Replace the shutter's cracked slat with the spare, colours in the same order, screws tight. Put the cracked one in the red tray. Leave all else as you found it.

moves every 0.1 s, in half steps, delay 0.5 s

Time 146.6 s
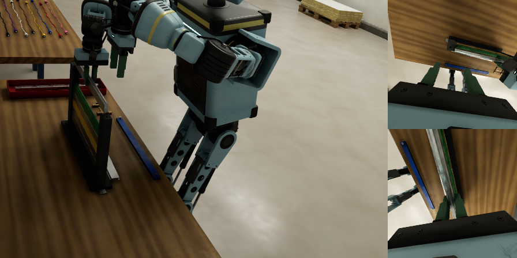C529 R433661584500600500413500451014e435594660 L461626541499600500452500588058e531591513

R500518500
R500538500
R500550500e499522496
R500552500e500522494
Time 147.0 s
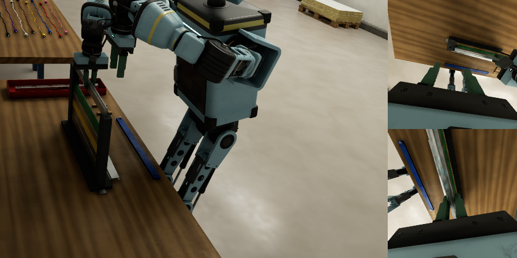C529 R433665584499600500413500451014e435596659 L461626541499600500452500588058e531591513

R500542500e499520496
R500526500e501514498
R500518500e501510498
R500516500e501508498
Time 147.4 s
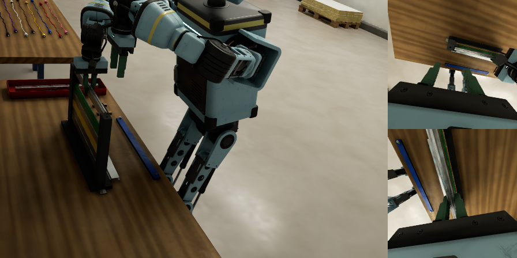C529 R433669584500600500413500451014e434598659 L462626541499600500452500588058e531591513

hold
R500502500
hold
hold
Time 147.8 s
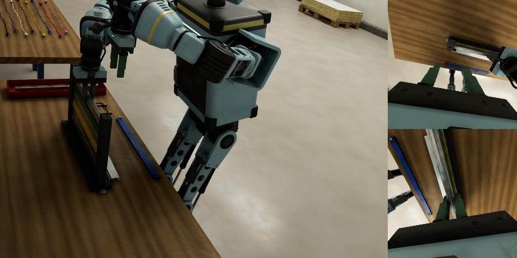C529 R433678584500600500413500451014e434603658 L461626541499600500452500588058e531591513

hold
hold
R500502500
R500504500
R500508500
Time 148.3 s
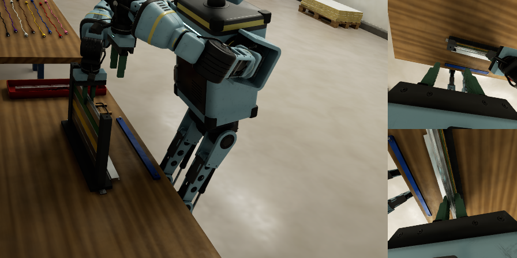C529 R433680584500600500413500451014e435604657 L461626541499600500452500588058e531591513

R500500500
hold
hold
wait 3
R500500500498500499512
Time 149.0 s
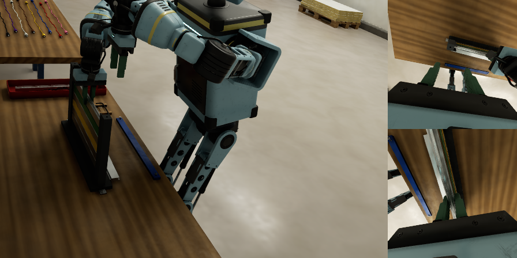C529 R433680584500600500413500451014e435604657 L462626541500600500452500588058e531591513

hold
hold
hold
hold
hold
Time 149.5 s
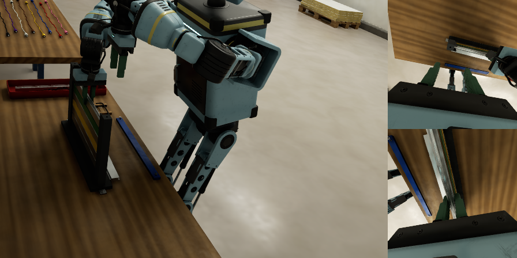C529 R433680584500600500413500451014e435604657 L462626541499600500452500588058e531591513

R500496500 L501502502500502500522
R500480500 L506508510500514500500
R500458500500500500508 L513518520500530500500
R499432502501502498500 L521532535500550500500
R496414505501502496500 L530544548500568500500
R486408513503506490500 L537554560498588499500e504526493
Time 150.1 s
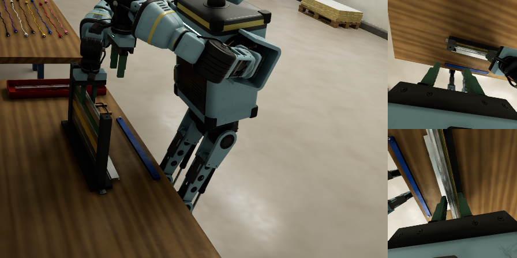C529 R433680584500600500413500451026e434604658 L462626541499600500452500588058e531591513

R477412523504510485500 L539562567498598499500e502528494
R474412528505512481500 L538570571500598500500e494534498
R472410527506512479500 L532572571501590498500
R472414525507512481500 L522570564501576498500
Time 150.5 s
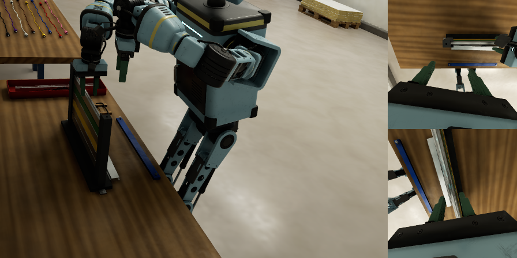C529 R433669584501600500412500452034e434599659 L465631547499600500480500598080e532594512

R475420524507510483500 L513570558500562500500
R482438520506508487500 L504570551500550500500
R488458513505506491500 L492570550500538500500
R494480507 L482578549500528500500
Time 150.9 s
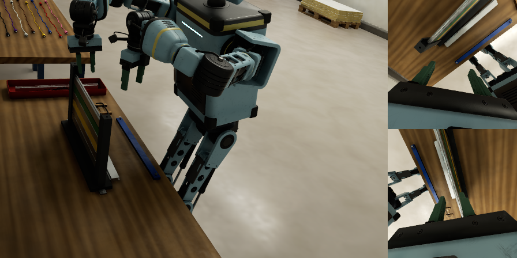C529 R428651588510599502410510458034e434592663 L473643560499600500543501590080e532601511

L474586549500518500500e458540532
R498500499500500500500 L466590547502508501500e456542538
L461588543
R500502500 L460590541500500500500
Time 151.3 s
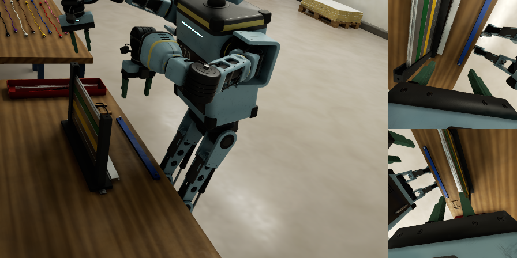C529 R422633594524597506409524467034e435587663 L476661575500600500583500556080e526609514

L458590538
L460594532
L462594525
L464596517
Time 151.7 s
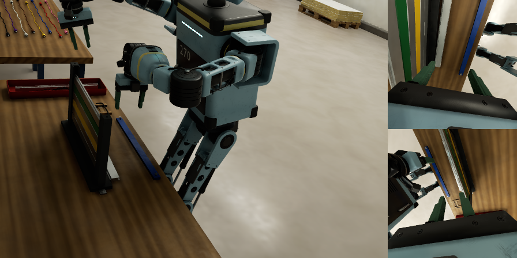C529 R422631594525597506409526468034e436587662 L470680585500600500589500545080e516618521

L467592507e487542538
L473576501e492532529
L482552497e497524520
L492526498
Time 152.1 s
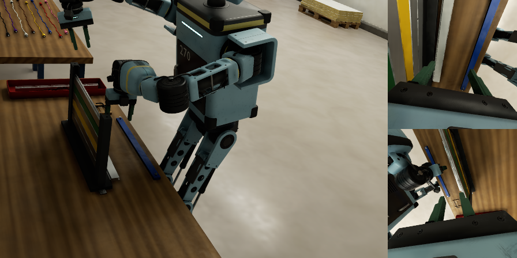C529 R422632594525597506409526468034e436587662 L461701593501600500589500545080e508630532

hold
hold
hold
hold
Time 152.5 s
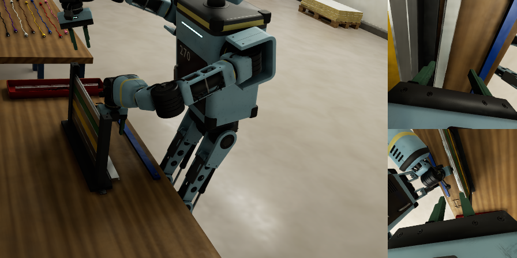C529 R422632594525597506409526468034e436587662 L455718595500600500589500545080e505640540

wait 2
L500516500
L498532499
L498544499
L499546498
L500538500
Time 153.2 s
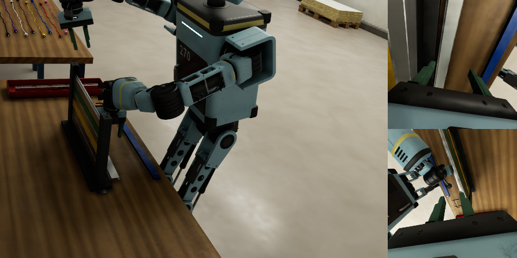C529 R422632594525597506409526468034e436587662 L454721595500600500589500545080e505642541

L498524499
L500518500
L500514500
L500508500
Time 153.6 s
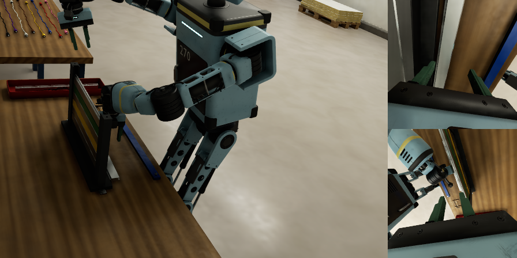C529 R422632594525597506409526468034e436587662 L453727595500600500589500545080e505645543

L502504501
L509500505
L518500509
L522500510
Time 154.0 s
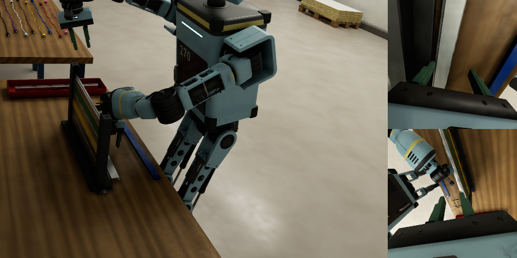C529 R422632594525597506409526468034e436587662 L453733595500600500589500545080e506648546

L522500510
L513492506
L504486495
L500486477e503482480
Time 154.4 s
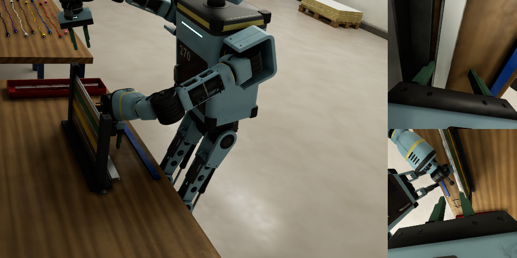C529 R422632594525597506409526468034e436587662 L454734595500600500589500545080e506649546

L506488462
L508490457
L507492458
L505494474
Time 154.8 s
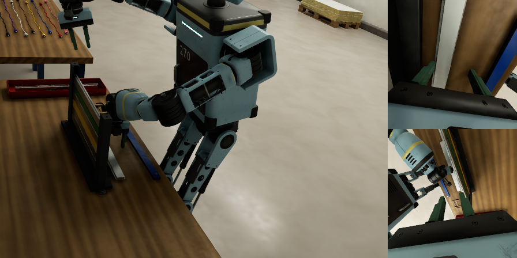C529 R422632594525597506409526468034e436587662 L458734597500600500589500545080e507649544

hold
hold
hold
hold
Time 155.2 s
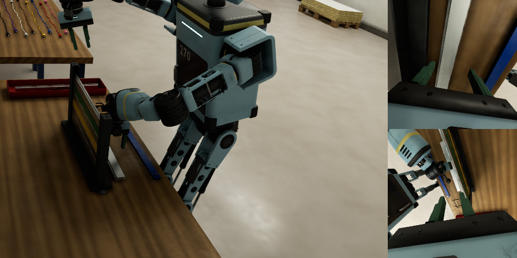C529 R422632594525597506409526468034e436587662 L459731591500600500589500545080e509646539

L495510496500500500480
L489520495
L491522495
L493520496
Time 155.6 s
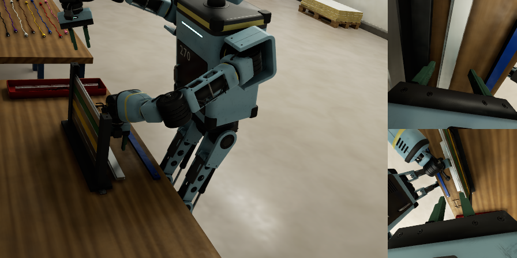C529 R422632594525597506409526468034e436587662 L460730587500600500589500545080e511645536

L497518497
L498514499
hold
L500502500
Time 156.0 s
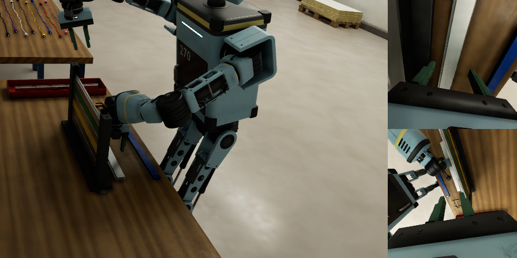C529 R422632594525597506409526468034e436587662 L459732586500600500589500545080e511646537

L500500500500500500460
L502500501500500500460
L500500500500500500460
L500500500500500500490
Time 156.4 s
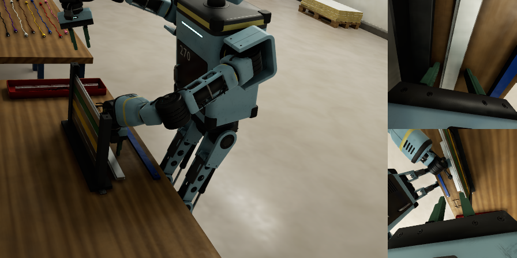C529 R422632594525597506409526468034e436587662 L458736585500600500589500545060e511648539

L500500500500500500490
L500500500500500500490
hold
hold
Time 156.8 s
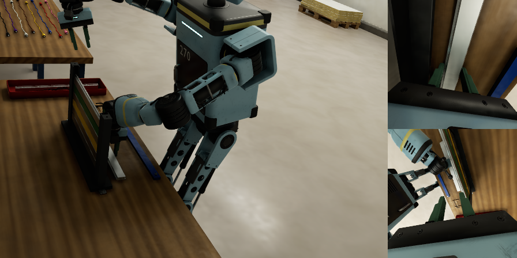C529 R422632594525597506409526468034e436587662 L458736586500600500589500545038e511649539

L500498500
L503488503
L507476504
L507470504
L505472504
L503484503
L502496501
hold
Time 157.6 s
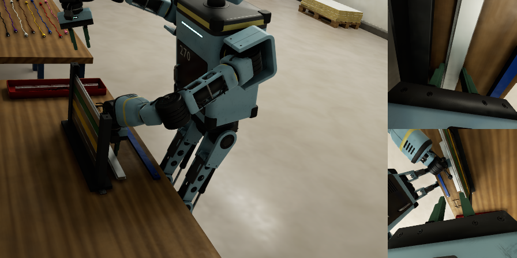C529 R422632594525597506409526468034e436587662 L458736586500600500589500545038e511648539

hold
L501476502499502502500
L503450503499502504500e497468482
L502420501496502507500
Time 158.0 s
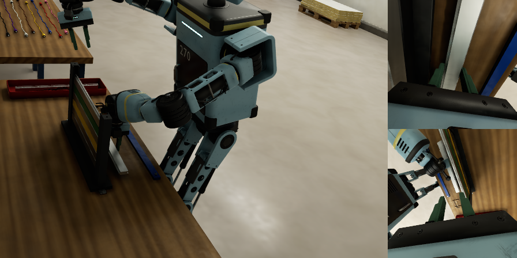C529 R422632594525597506409526468034e436587662 L459730586500600500589500545038e511646537

L504402501496502507500
L503392503498504508500
L505392504495504509500
L505392504495502509500e497440481
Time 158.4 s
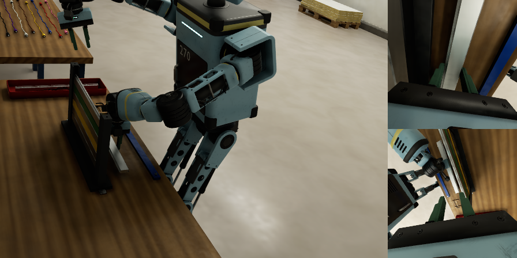C529 R422632594525597506409526468034e436587662 L460727587499600500590501544038e511645536

L505392504495502509500e499438483
L505390504498504508500e499440487
L503390503497504510500e499440489
L504392501495502509500e500440492
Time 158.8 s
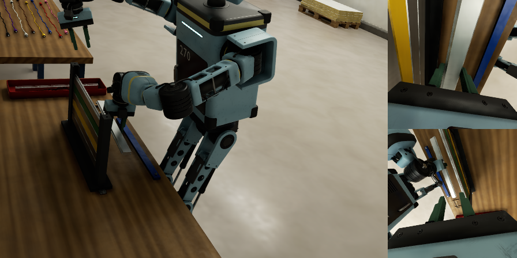C529 R422632594525597506409526468034e436587662 L461705587493600497590508542038e511634530

L502390501495504511500e501438496
L496394501494506515500
L492404498493506517500
L486428492493504519500
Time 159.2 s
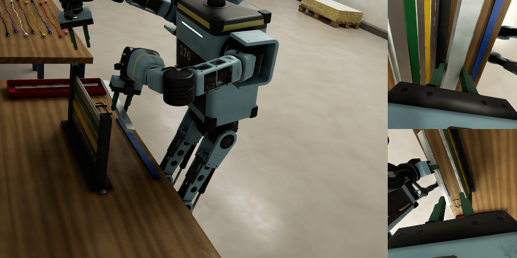C529 R422632594525597506409526468034e436587662 L462681588485599494590516540038e511621526

L475458487492506521500
L458484480490510528500
L445496472487512540500
L438502468487512546500
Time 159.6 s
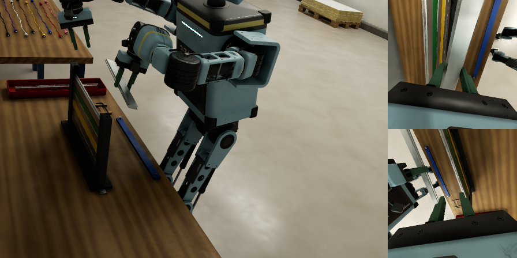C529 R422632594525597506409526468034e436587662 L461657588475596490589527536038e511607525

R501500498501500498500 L435502465488514549500
R504506493502504492500 L435500465488514549500e527524476
R510516486504510485500 L436500468489514547500
R516524480506516477500 L445500474491512541500
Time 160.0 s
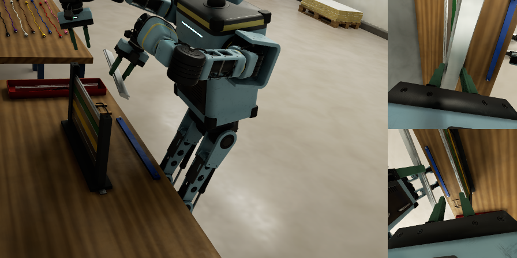C529 R422632594525597506409526468034e436587662 L454649584456589485584546528038e513602524

R518528474510520472500 L460502480493510531500
R517524478509516474500 L478500488497506518500
R513518485507512481500
R506508493503506490500
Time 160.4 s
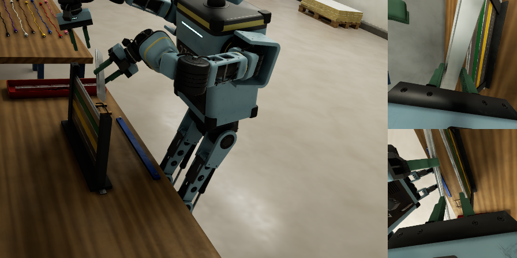C529 R422633593529595507409530470034e436588661 L440650577426566484564575514038e518607519

R502504499
hold
hold
hold
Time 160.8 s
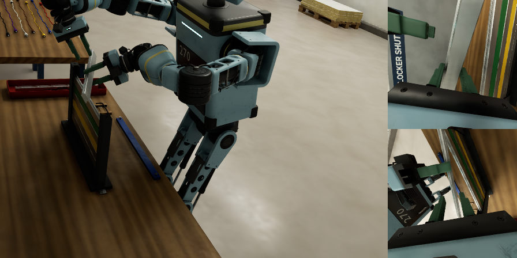C529 R425638588546588508413547483034e440596650 L433650573415550487550586507038e522613516

hold
hold
R504514501
R510530501
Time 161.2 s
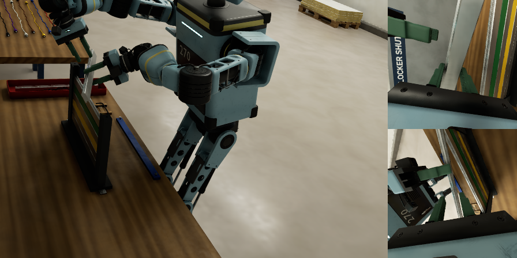C529 R426639587550586507415551486034e442598647 L433650573414550487550587507038e522613516

R518544503
R522546502499500502500
R520538503
R516526502
R508514502
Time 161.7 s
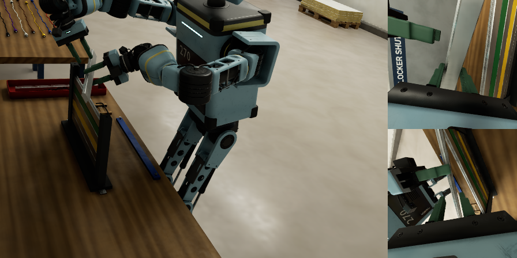C529 R427640587550586507415550486034e441598648 L433650573414550487550587507038e522613516

hold
hold
R501500498500500500466 L500500500
hold
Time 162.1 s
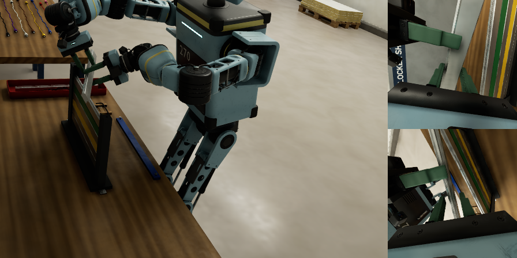C529 R431650588549587507414550486034e437602654 L433650573415550487550587507038e522613516

hold
hold
R499498502
hold
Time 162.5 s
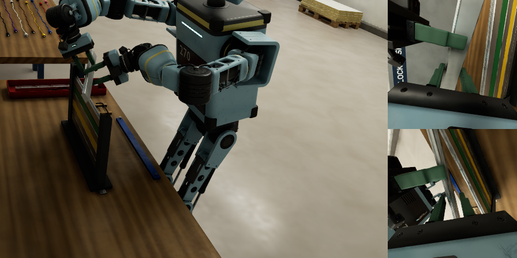C529 R432651588549587507414550486034e436602655 L433650573414550487550587507038e522613516

hold
hold
L501500498500500500520
hold
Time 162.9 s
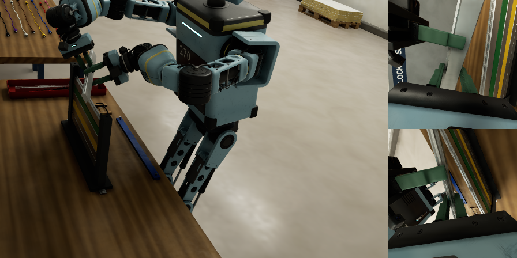C529 R432651588549587507414550486014e436602655 L433650573415550487550586508038e522613516

hold
hold
L510494503
L524482505
L539468502504498499500
